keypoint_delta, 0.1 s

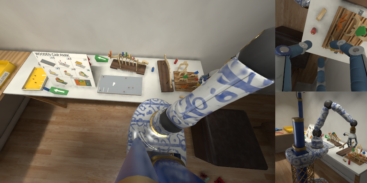R 469 565 294, 0 100 0, 24 0 97, 45, tips 0 -31 147, 26 15 147, -26 15 147. Base. Camera 783, 0 92 40, 100 0 0

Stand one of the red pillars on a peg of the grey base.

R499499499499501497501501505t500500500i501500501m499500501 B508484506
